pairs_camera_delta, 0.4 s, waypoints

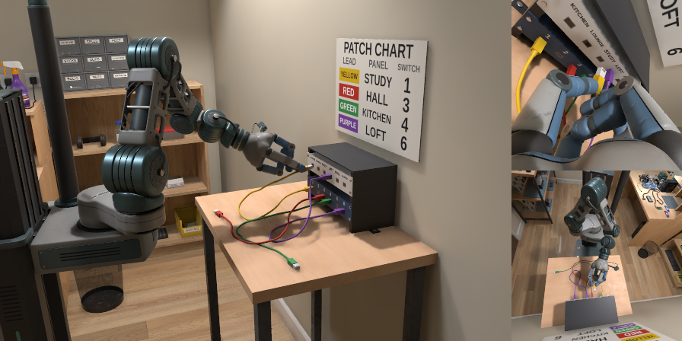R 117 -9 1272, 90 42 7, 8 0 -100, 7, tips 0 -10 155, -15 0 129, 0 16 160, 23 0 97. Base. Camera 1372, -4 -95 -30

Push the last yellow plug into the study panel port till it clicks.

position x=+24 y=+8 z=+1 rotation rx=-1.5 ry=+2.0 rz=+10.5 grip=-7 thumb thumb_x=+0 thumb_y=+9 thumb_z=-5 index index_x=-3 index_y=+0 index_z=-3 middle middle_x=+0 middle_y=-15 middle_z=-8 ring ring_x=+1 ring_y=+0 ring_z=+2 | base forward=+0 left=+0 turn_left=+0.0
